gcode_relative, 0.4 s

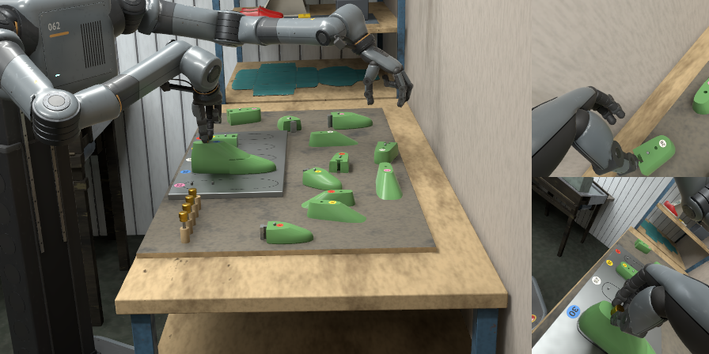R 382 139 121, -3 2 -100, -50 86 4, 6, tips 16 36 123, 25 60 125, 6 57 124, -14 43 57. L 721 454 169, 0 -1 -100, -97 -22 0, 60, tips 16 -9 123, 27 -85 125, 6 -85 124, -13 -40 66. Base. Camera 1509 -1320 634, -52 79 -32, 84 53 -4

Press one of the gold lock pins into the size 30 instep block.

T1 G91 G1 X0.7 Y-0.4 Z0.6 A0.0 B0.0 C0.0 S0.0
T1 M100 (thumb) 0.3 0.2 -0.1
T1 M100 (index) 0.0 -0.7 -0.8
T1 M100 (middle) 0.0 -0.9 0.1
T2 G91 G1 X0.5 Y-0.9 Z-0.5
